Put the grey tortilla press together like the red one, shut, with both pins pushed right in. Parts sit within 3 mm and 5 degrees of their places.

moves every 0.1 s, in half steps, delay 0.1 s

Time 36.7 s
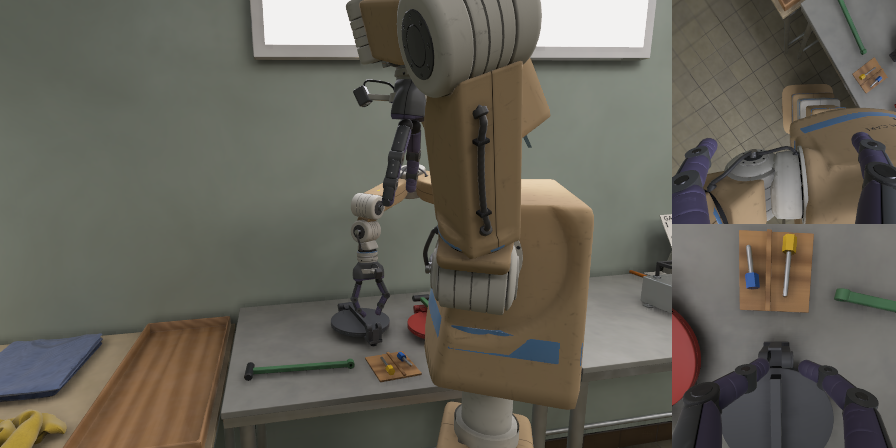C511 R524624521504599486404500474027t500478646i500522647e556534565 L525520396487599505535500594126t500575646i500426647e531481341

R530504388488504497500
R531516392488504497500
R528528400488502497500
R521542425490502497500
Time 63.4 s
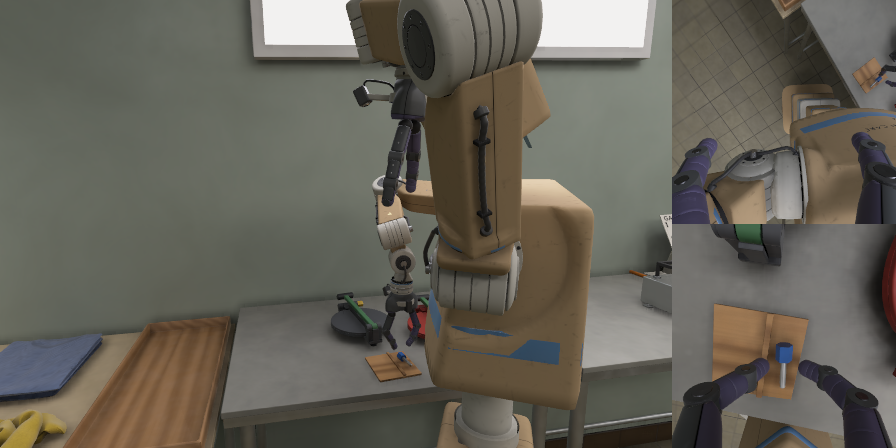C511 R542638506500600500592500538028t500478646i500522647e540541552 L525520396487599505535500594126t500575646i500426647e531481341

R507522498
R507528498499502502500
R504526499
R504520499
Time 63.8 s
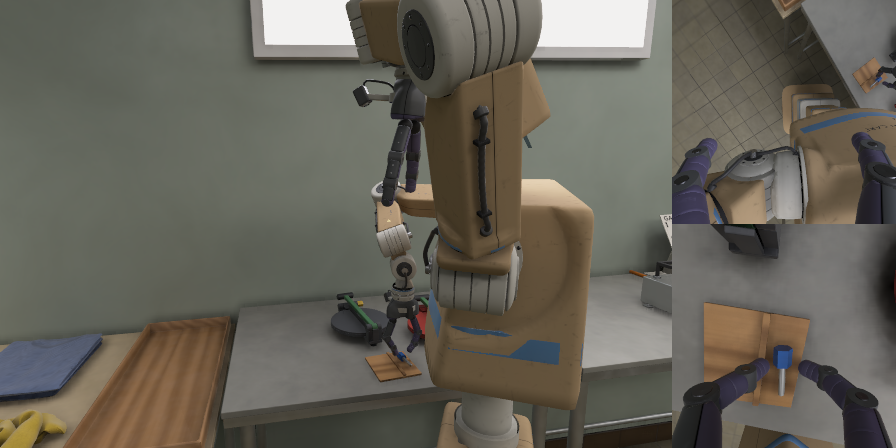C511 R543643506500600500593500537028t500478646i500522647e540546551 L525520396487599505535500594126t500575646i500426647e531481341

R504510501500510500500
R508502500500520500500
R508498502500526500500
R508498502500526500500
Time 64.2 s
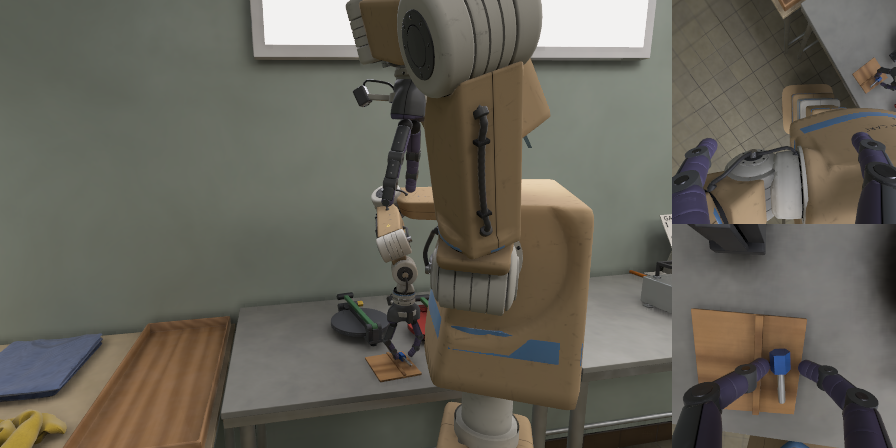C511 R543645506500600500596500526028t500478646i500522647e540548552 L525520396487599505535500594126t500575646i500426647e531481341

R508500502500526500500
R508502502500524500500
R506506502500516500500
R504508501
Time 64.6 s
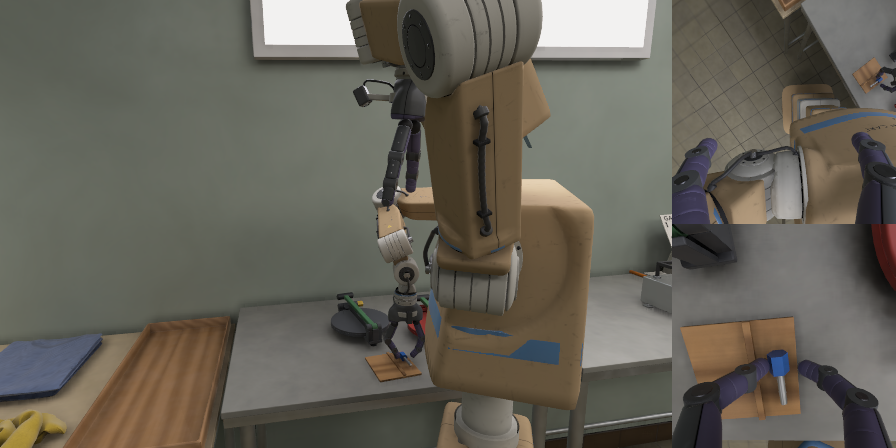C511 R544646507500600500599500511028t500478646i500522647e541549552 L525520396487599505535500594126t500575646i500426647e531481341

R502506499
hold
hold
Rt500504500i500495500
hold
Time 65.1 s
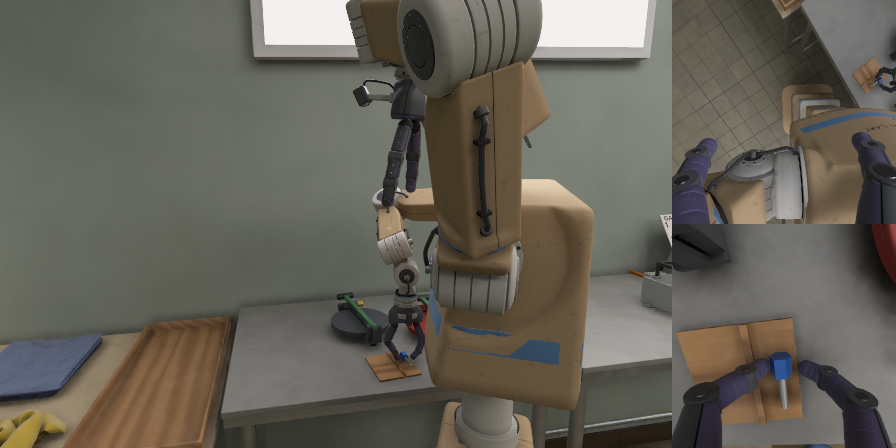C511 R544647507499600500599501510026t500479646i500521647e541550552 L525520396487599505535500594126t500575646i500426647e531481341

Rt500504500i500495500
Rt500504500i500495500
Rt500505500i500499500
Rt500502500
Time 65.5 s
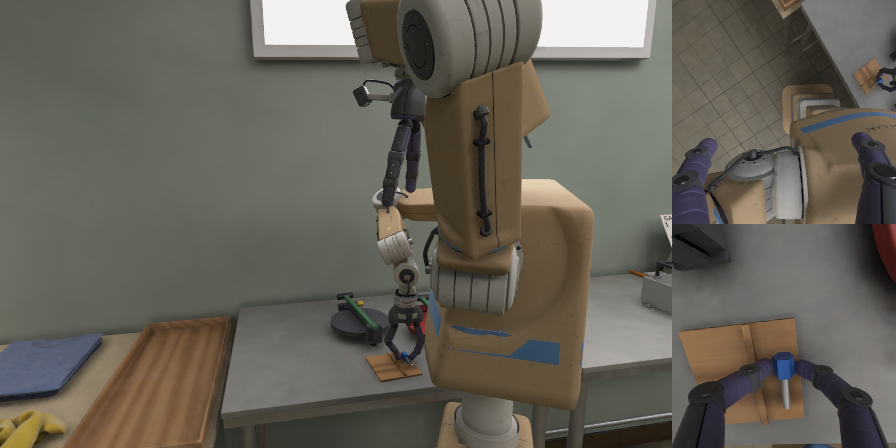C511 R544646506499600500599501510019t500483646i500518647e541550552 L525520396487599505535500594126t500575646i500426647e531481341

Rt500503499i500492497
R504500501t500506497i500485494
Rt500510496i500481492
hold
Ri500483494
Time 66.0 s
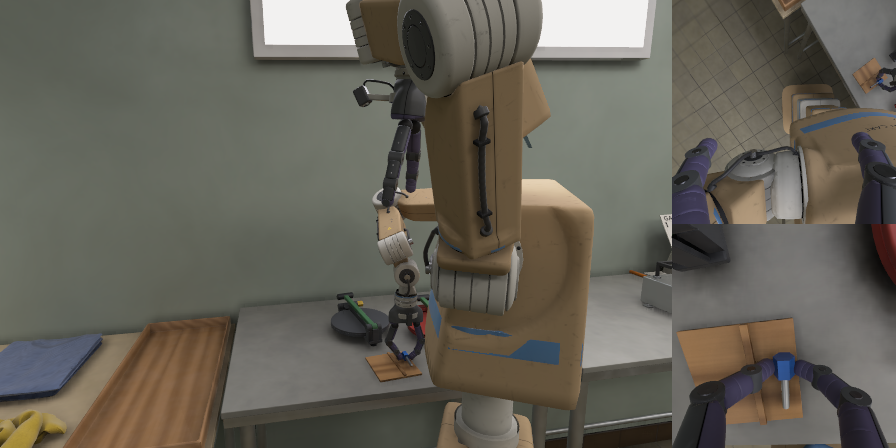C511 R545647507500600500599500510016t500484645i500516646e541550553 L525520396487599505535500594126t500575646i500426647e531481341

Ri500484494
Ri500487495
R502496501
R502488501
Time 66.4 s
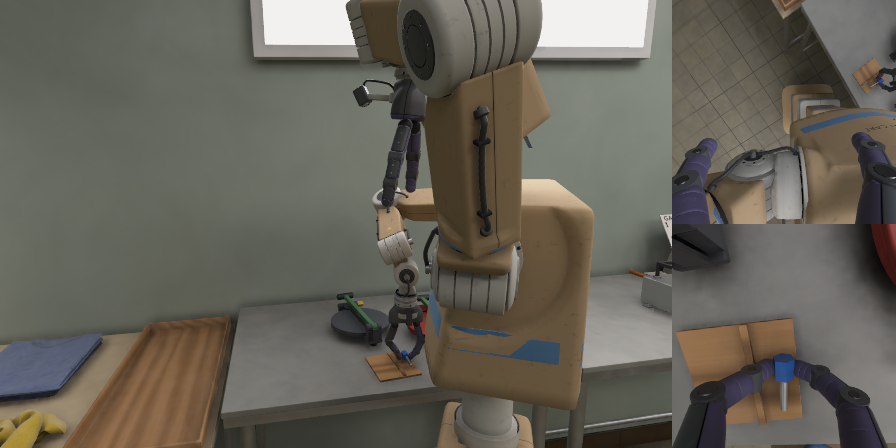C511 R545646507500600500599500510014t500484645i500514646e541550553 L525520396487599505535500594126t500575646i500426647e531481341

R502476501501502498500
R501460504499510496500
R501452513496522493500
R499450525496544493500
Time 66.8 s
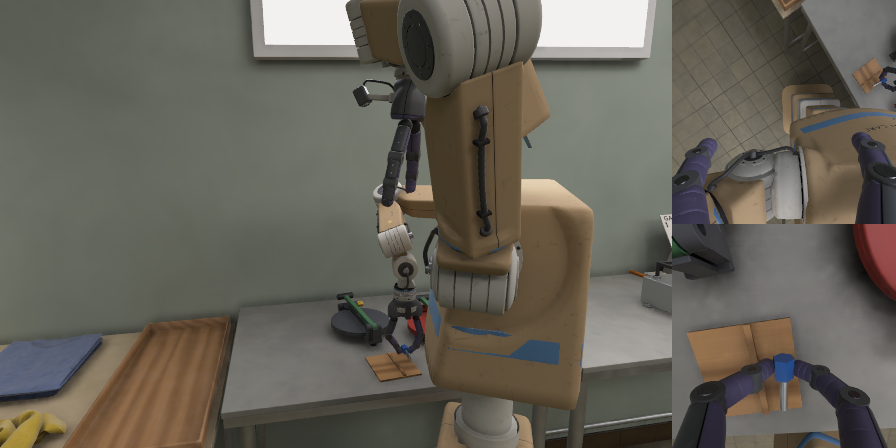C511 R544640508502600499600498503014t500484645i500514646e543544555 L525520396487599505535500594126t500575646i500426647e531481341

R500456535498562493500e544456535
R501468546505572497500
R499476554510576503500
R498486558514576508500
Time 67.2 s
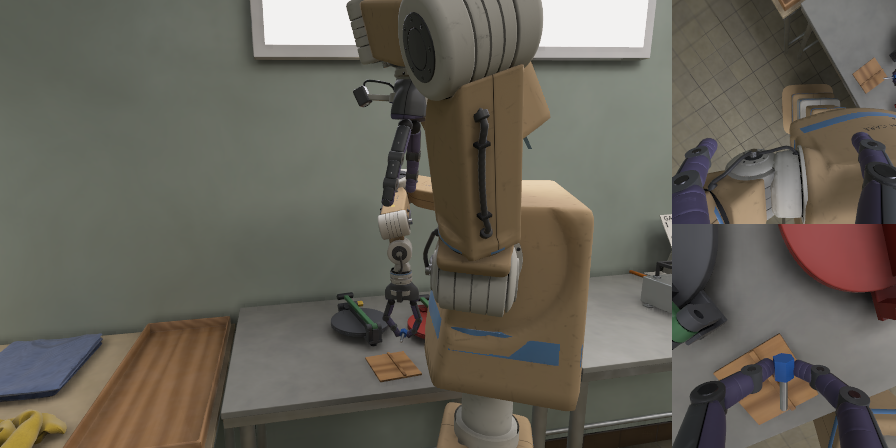C511 R544633517503600499589497455014t500484645i500514646e552537562 L525520396487599505535500594126t500575646i500426647e531481341

R500494560518576511500t500510496
R501500561522576519500
R501504554524572526500e484488489
R500508544520560524500e460472464
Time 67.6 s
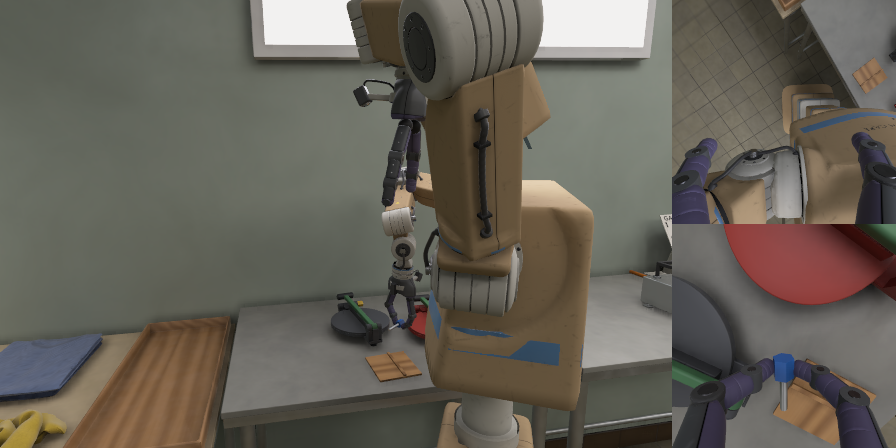C511 R544633530494599513554514417014t500484645i500514646e554535564 L525520397487599505535500594126t500575646i500426647e531481341

R500510535517552521500e454474458
R500512521511538513500e465494469
R503512511506526508500
R503506505503512503500
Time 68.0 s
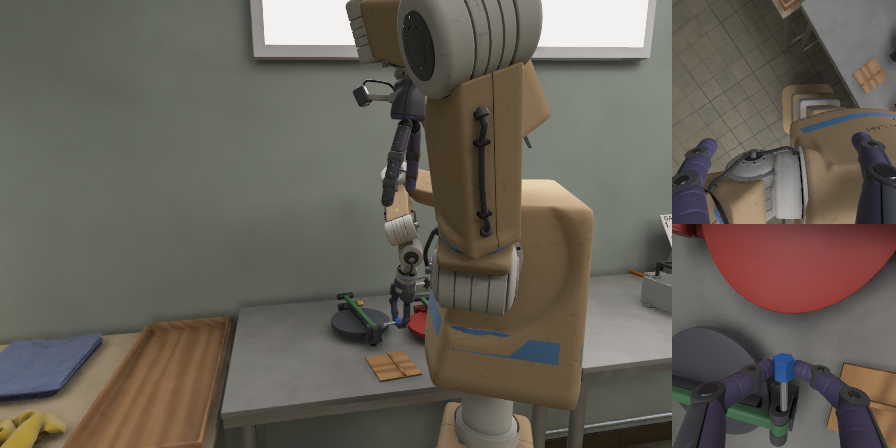C511 R543636535489596524526526407014t500484645i500514646e547533558 L525520396487599505535500594126t500575646i500426647e531481341

hold
hold
hold
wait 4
R499500498502500501500
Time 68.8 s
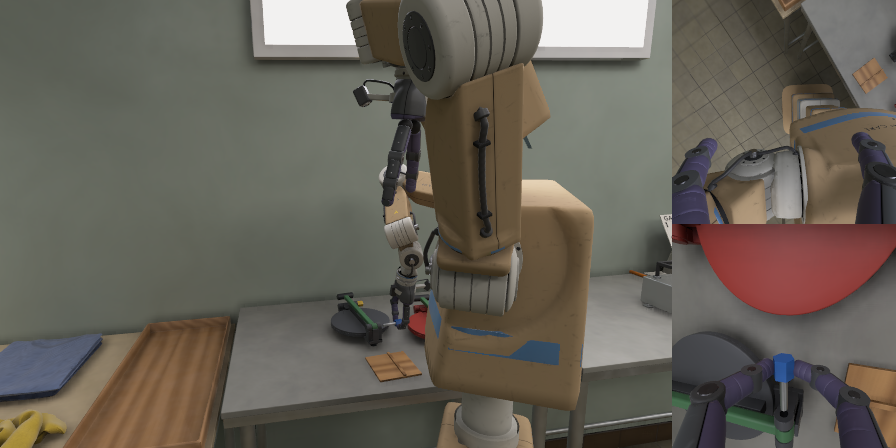C511 R543636536489596525525527407014t500484645i500514646e546533557 L525520396487599505535500594126t500575646i500426647e531481341

R495500496504500501500
R493500496
R493498496t500511496i500488496
R491498495
